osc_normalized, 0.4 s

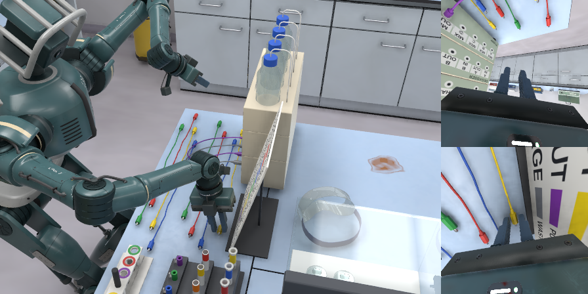R 559 -139 19, 20 -9 -98, 98 -1 20, 19. L 409 296 199, 45 55 -70, -78 63 0, 20. Base. Camera 757 -1024 1048, -17 75 -64, 98 21 0

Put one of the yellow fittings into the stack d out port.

[-0.008, 0.002, 0.094, -0.019, 0.007, 0.001, 0.50, 0.000, 0.000, 0.000, 0.000, 0.000, 0.000, 0.64, 0.000, 0.000, 0.000]
